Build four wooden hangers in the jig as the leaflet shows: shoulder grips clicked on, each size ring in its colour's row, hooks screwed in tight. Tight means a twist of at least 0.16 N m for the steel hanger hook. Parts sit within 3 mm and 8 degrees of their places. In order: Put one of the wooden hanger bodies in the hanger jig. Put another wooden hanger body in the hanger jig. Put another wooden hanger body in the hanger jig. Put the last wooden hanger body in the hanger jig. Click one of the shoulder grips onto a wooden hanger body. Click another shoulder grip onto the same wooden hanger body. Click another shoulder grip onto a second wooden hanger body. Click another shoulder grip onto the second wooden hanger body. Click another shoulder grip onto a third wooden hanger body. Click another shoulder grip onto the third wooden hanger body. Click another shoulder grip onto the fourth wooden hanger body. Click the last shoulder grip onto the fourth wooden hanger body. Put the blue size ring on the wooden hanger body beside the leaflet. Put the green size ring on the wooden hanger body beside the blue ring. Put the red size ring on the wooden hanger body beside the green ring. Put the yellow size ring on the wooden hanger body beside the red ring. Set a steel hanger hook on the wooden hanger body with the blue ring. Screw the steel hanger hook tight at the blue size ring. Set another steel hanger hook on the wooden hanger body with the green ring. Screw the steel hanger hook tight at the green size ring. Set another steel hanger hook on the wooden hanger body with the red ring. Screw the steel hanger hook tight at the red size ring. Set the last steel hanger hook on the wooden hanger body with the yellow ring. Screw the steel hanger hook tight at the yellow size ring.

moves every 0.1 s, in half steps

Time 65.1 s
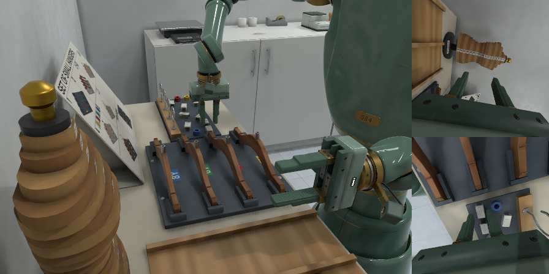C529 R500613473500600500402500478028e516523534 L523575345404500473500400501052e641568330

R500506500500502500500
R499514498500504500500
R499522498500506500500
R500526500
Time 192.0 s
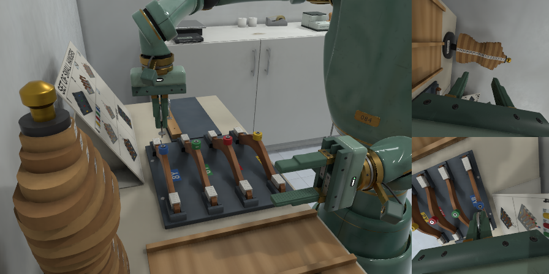C529 R472584412500600499401499483003e497519480 L523575345404500473500400501052e641569330

hold
hold
R502504499
R501510497
R501516497
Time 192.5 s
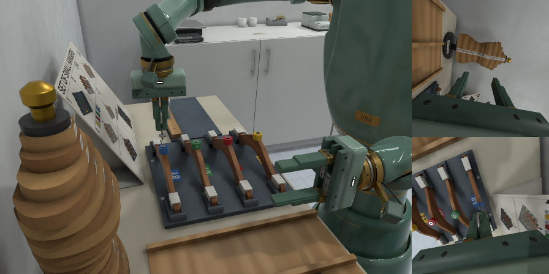C529 R472586412500600500401499483003e497520479 L523575345404500473500400501052e641569330

R502518499500502500500
R502516499
R500512500
R500512500
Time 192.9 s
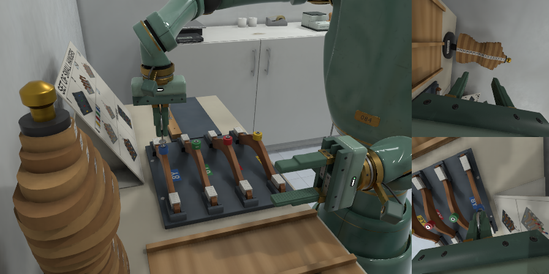C529 R472589412500600500401500484003e497522479 L523575345404500473500400501052e641569330

R501512502
R501510502
R500508500
R500504500
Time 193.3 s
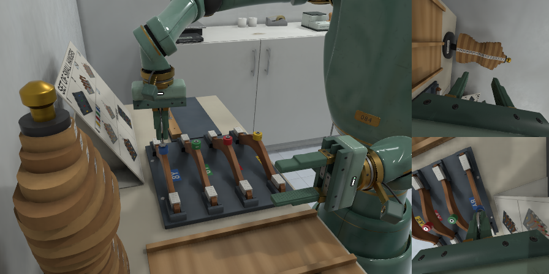C529 R472591412500600500401500484003e497523478 L523575345404500473500400501052e641569330

hold
hold
R500504500500544500500
R500504500500588500500
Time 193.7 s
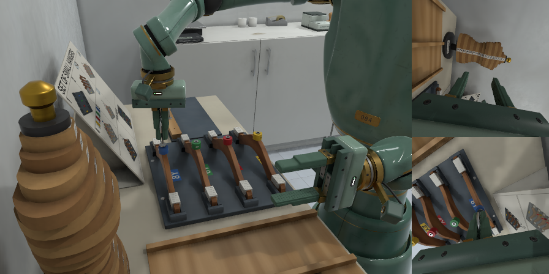C529 R472591412500600500400500507003e497523478 L523575345404500473500400501052e641569330

R502504499500604500500
R502504499500606500500e498482496
R502504499500606500500
R502504499500606500500
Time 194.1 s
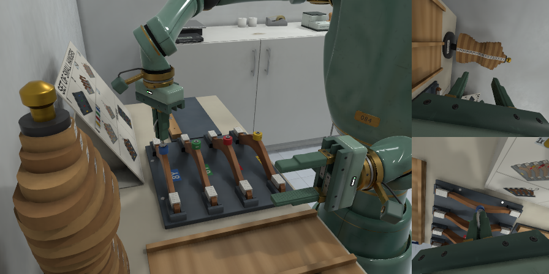C529 R472591412500600500436500577003e497519477 L523575345404500473500400501052e641569330

R502504499500606500500
R502502499500604500500
R502502499500606500500
R502502499500608500500e500478491
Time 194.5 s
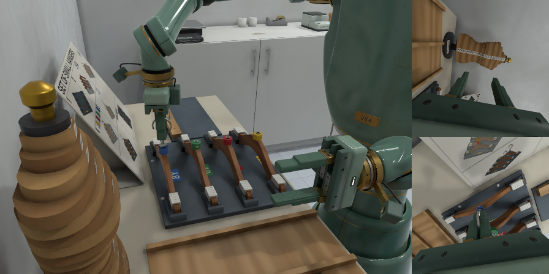C529 R472591412500600500511500599003e497516477 L523575345404500473500400501052e641569330

R502502499500606500500
R502502499500606500500
R502502499500606500500
R502502499500596500500
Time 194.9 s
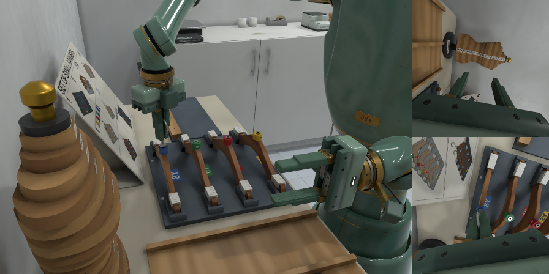C529 R472591412500600500579500561003e497512475 L523575345404500473500400501052e641569330

R502502499501562502500
hold
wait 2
R500500500500500500500
hold
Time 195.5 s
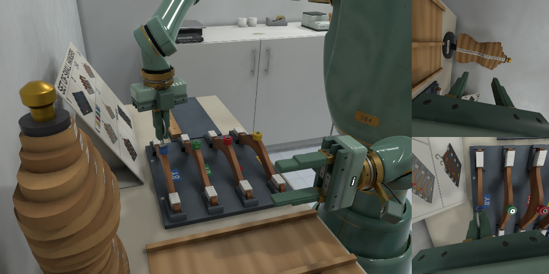C529 R472591412500600499588501547003e497511475 L523575345404500473500400501052e641569330

hold
hold
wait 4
R500500500500494500540
R502502499500484500540
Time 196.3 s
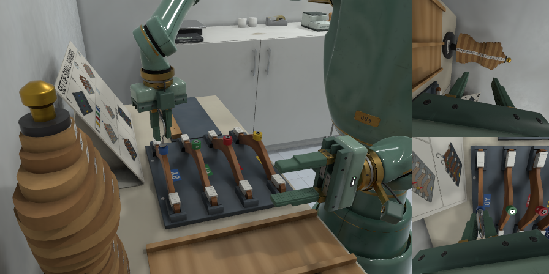C529 R472591412500600500587500550030e497511475 L523575345404500473500400501052e641569330

R502502499500466500540
R502500499500444500512
R500498500500418500500
R500498500500400500500
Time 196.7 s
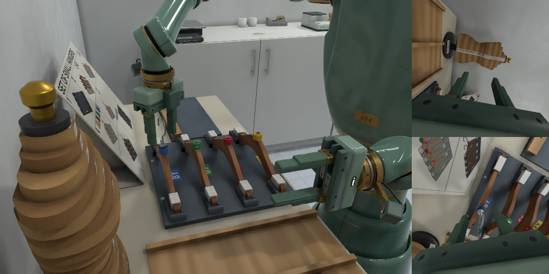C529 R472592411500600500551500586055e497513476 L523575345404500473500400501052e641569330

R501500502500394500500
R501500502500390500500
R500500500501392502500
R500500500500392500500e500510500
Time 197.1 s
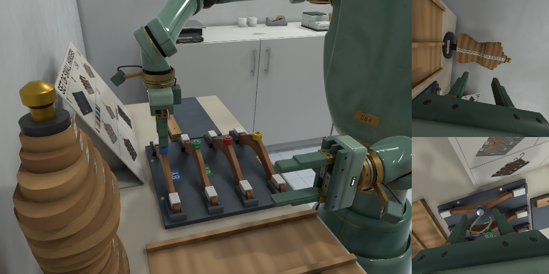C529 R472592412499600500471500596055e497518477 L523575345404500473500400501052e641569330

R500498500502392499500
R502498499500390500500
R503500501500390500500
R501500502500390500500
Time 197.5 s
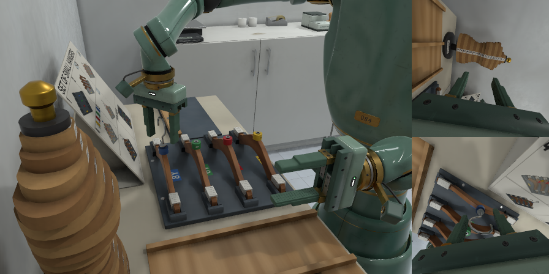C529 R472592412500600500409500542055e497521478 L523575345404500473500400501052e641569330

R500500500500390500500
R500500500500392500500
R500498500500392500500
R501500502501392502500
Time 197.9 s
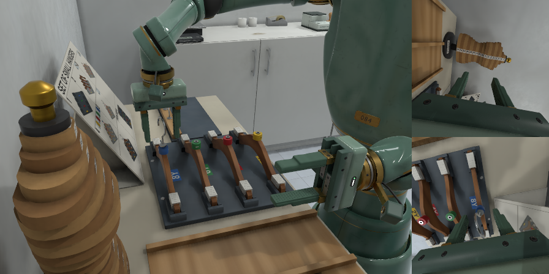C529 R472592411500600500405500470055e497525478 L523575345404500473500400501052e641569330

R501500502501392502500e500508500
R500498500500392500500
R500498500500390500500
R502500499500390500500
